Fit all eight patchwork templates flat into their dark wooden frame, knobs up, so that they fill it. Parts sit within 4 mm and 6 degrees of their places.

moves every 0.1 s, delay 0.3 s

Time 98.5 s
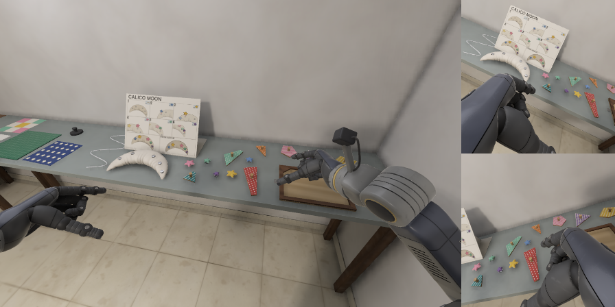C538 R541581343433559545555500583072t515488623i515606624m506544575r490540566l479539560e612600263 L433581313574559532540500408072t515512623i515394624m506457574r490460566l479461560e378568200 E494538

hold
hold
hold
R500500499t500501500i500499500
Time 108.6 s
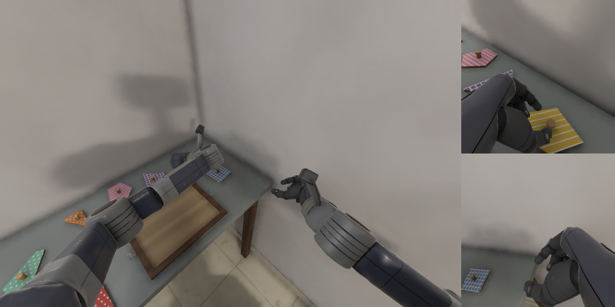C541 R533606334444563554570500572017t515524624i515569625m506543574r490540566l478539560e605611257 L448637395490572569599500514017t515476624i515431626m506457574r490460566l478461560e432600302 E500541

L500506502
hold
hold
hold
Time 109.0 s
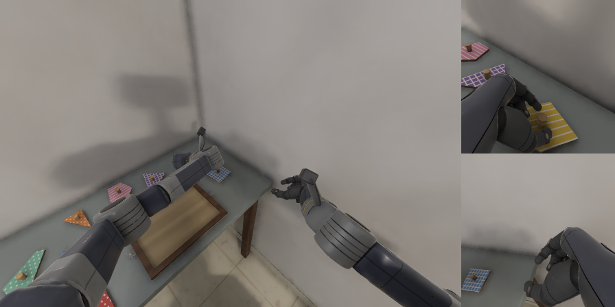C541 R533606334444563554570500572017t515524624i515569625m506543574r490540566l478539560e605611257 L448642399490572569599500513017t515476624i515431626m506457574r490460566l478461560e437599304 E500541

hold
L498502499t500496500i500505500
L497503500t500495500i501506500
L498502500t500495500i501506500
Lt500496500i501506500
Lt500496500i500506500
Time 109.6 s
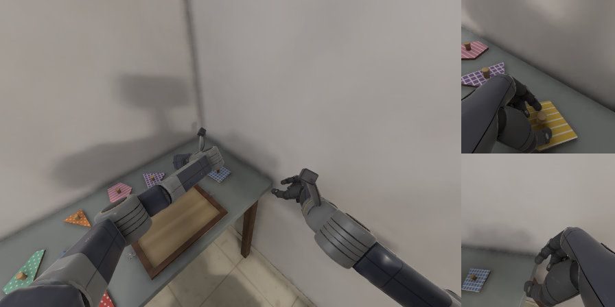C541 R533606334444563554570500572017t515524624i515569625m506543574r490540566l478539560e605611257 L448643399491572569599500513016t515475624i515432626m506457574r490460566l478461560e438600304 E500541

Lt500496500i500506500
Lt500496500i501506500
Lt500498499i501504499l500500499
L500495499m500500499r500500499
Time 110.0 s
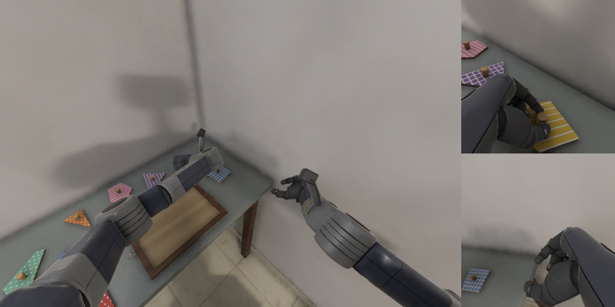C541 R533606334444563554570500572017t515524624i515569625m506543574r490540566l478539560e605611257 L448643399490572569599500513006t515469624i516440626m506456574r490460566l478461560e438600304 E500541

L499490499i500502499m500500498r500500498l501500498
L499484498i500501499
L499478498500501500500
L498474498500505499500
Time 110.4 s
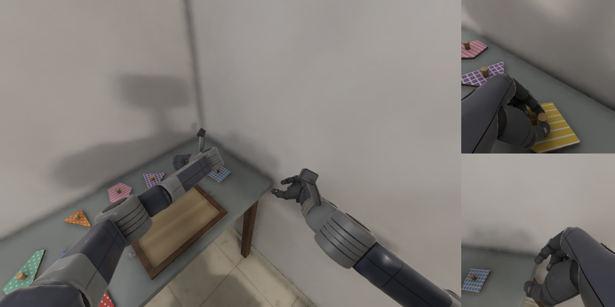C541 R533606334444563554570500572017t515524624i515569625m506543574r490540566l478539560e605611257 L448643399491572569599500513003t515468624i516443626m506456574r490460566l478461559e438600304 E500541

L498472498500509499500e477496497
L497471496500514500500e471498494
L496471495501517501500e468499491
L496472495501518500500
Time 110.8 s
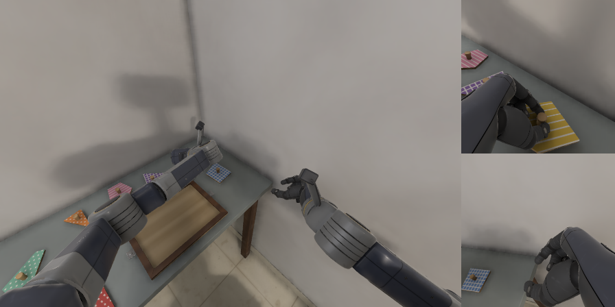C541 R533606334444563554570500572017t515524624i515569625m506543574r490540566l478539560e605611257 L448634399493572569600500510004t515468624i516443625m506456572r490460564l479461558e433598304 E500541

L496471495500518500500
L496474493500519500500
L495478490500519500500
L493485484500518499500e470503479
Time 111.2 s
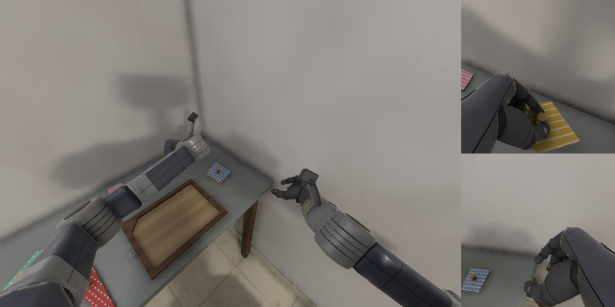C541 R533606334444563554570500572017t515524624i515569625m506543574r490540566l478539560e605611257 L447622397510572569599500486004t515468624i516443625m506456572r490460564l479461558e420598300 E500541

L492492478501518499500e469506473
L491497473501519500500e470509467
L490499471500519500500e473509465
L490499471500519500500e475507464
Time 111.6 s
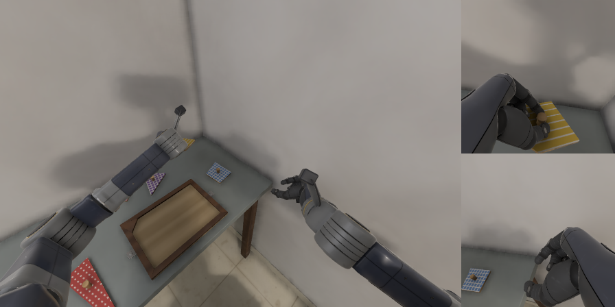C541 R533606334444563554570500572017t515524624i515569625m506543574r490540566l478539560e605611257 L446612393529572563591500459004t515468624i516443625m506456572r490460564l479461558e407598292 E500541

L491499471500518500500e477505464
L491499471500518500500
L491499471500519500500
L491499471500519500500
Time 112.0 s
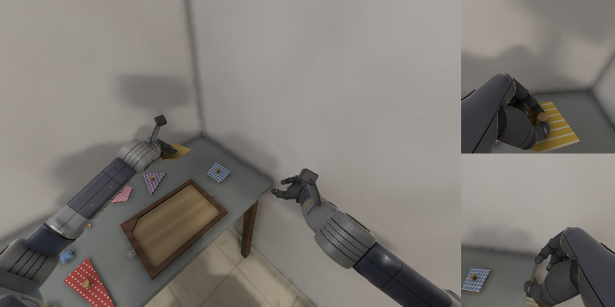C541 R533606334444563554570500572017t515524624i515569625m506543574r490540566l478539560e605611257 L443612381545572553576500435004t515468624i516443625m506456572r490460564l479461558e395602277 E500541

L490500472499519500500
L491500472499519500500e484489471
L491500472500519500500e487489473
L491500472500519500500
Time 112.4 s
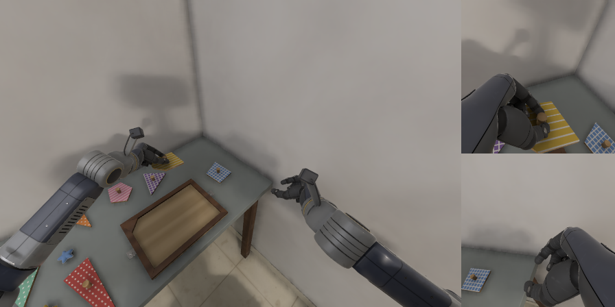C541 R533606334444563554570500572017t515524624i515569625m506543574r490540566l478539560e605611257 L439612367558572539555501416004t515468624i516443625m506456572r490460564l479461558e387603261 E500541

L491499472500519500500
L492499472500519500500
L492499472499519500500
L492500471499519500500
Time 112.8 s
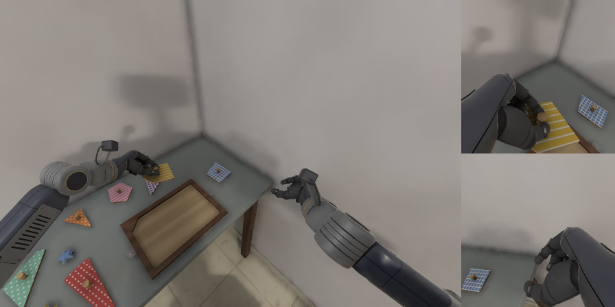C541 R534606334444563554570500572017t515524624i515569625m506543574r490540566l478539560e606611257 L436612355566572521529500404004t515468624i516443625m506456572r490460564l479461558e381599249 E500541

L493500471500519500500
L493499472500519500500e499499495
L493501473500519500500e498497498
L494505478500519500500e499498503
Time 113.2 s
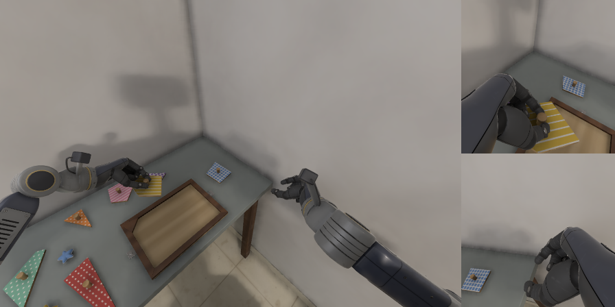C541 R534606334444563554570500572017t515524624i515569625m506543574r490540566l478539560e606611257 L432612342570572501501500400004t515468624i516443625m506456572r490460564l479461558e381600242 E500541

L496510484500519500500e500499510
L499516490499519500500e500499516
L500521494499519500500
L500523497500519500500
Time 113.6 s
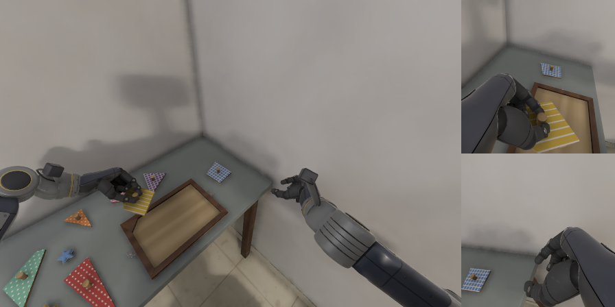C541 R533606334444563554570500572017t515524624i515569625m506543574r490540566l478539560e606611257 L429613330567572482473501404004t515468624i516443625m506456572r490460564l479461558e381600240 E500541

L501523497500518501500
L501522497500517501500
L501522497500515500500
L501522498500510500500e504500514
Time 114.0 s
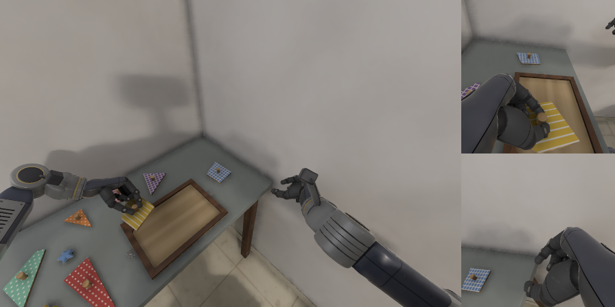C541 R534606334444563554570500572017t515524624i515569625m506543574r490540566l478539560e606611257 L428621326560571463447501415004t515468624i516443625m506456572r490460564l479461558e382600248 E500541

L501521499500505501500
L500515499501502501500
L500509499
L500504499500500500500
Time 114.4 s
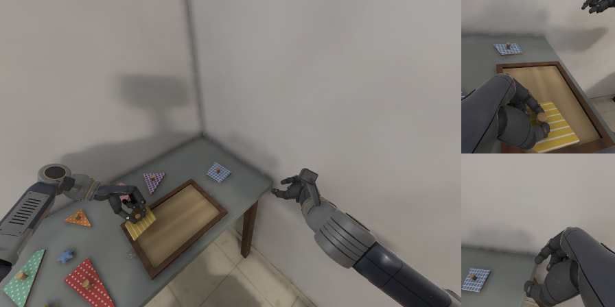C541 R534606334444563554570500572017t515524624i515569625m506543574r490540566l478539560e606611257 L428632325550571451430500429004t515468624i516443625m506456572r490460564l479461558e384600256 E500541

hold
hold
L501499499
L501500499
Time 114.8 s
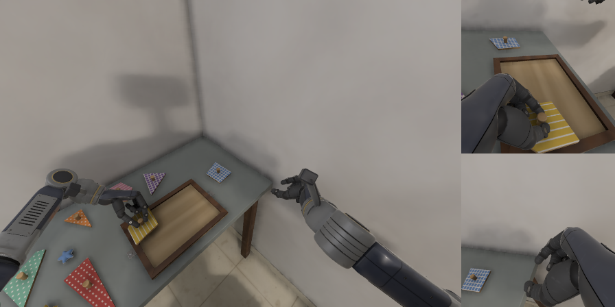C541 R534606334444563554570500572017t515524624i515569625m506543574r490540566l478539560e606611257 L428637325549572450428500430004t515468624i516443625m506456572r490460564l479461558e385602257 E500541

L504504500501497500500
L507507500501495500500
L506507499
L503506499501499500500
L501505500
